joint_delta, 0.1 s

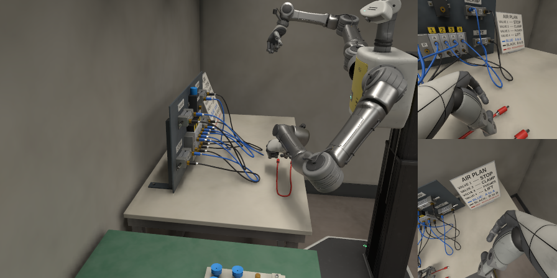R joints 86 113 -80 88 -53 84 -129, 464 -497 464, -13 74 -66, 60 -47 -64, 12, tips 16 31 122, 18 71 124, 7 47 80, -11 43 71. L joints 33 44 -58 122 -148 50 -106, 421 -22 55, -16 -54 -83, -96 29 0, 6, tips 17 -34 121, 18 -67 122, 7 -47 79, -11 -43 71. Torso joints 744. Base. Camera 471 1555 759, 16 -91 -37, -99 -17 0

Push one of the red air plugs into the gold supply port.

Rt500499500i500500500m500500500r500500500 L486476505496467522517506t499504501i499496502m500500502r500500501 B500500500
